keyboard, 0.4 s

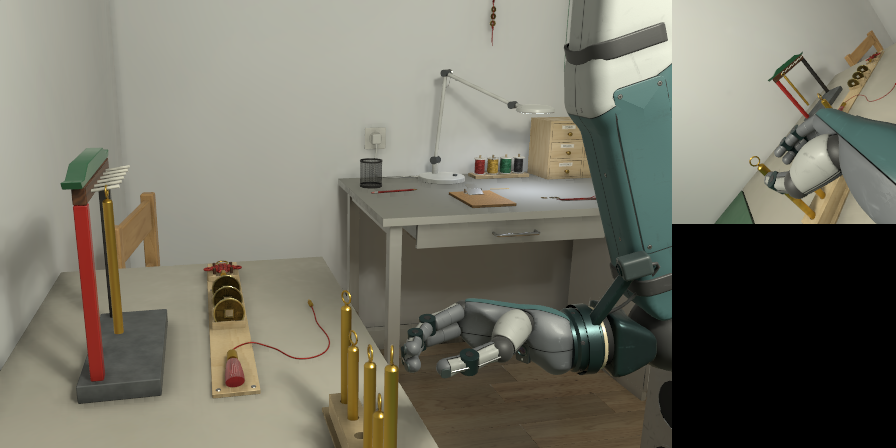R 85 260 538, -76 10 -65, -65 0 76, 22, tips 15 28 124, 21 65 125, 4 65 125. Base. Camera 1217, 0 25 97, 100 0 0

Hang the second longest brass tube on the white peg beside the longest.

> a23 f9 s17 q2 x1
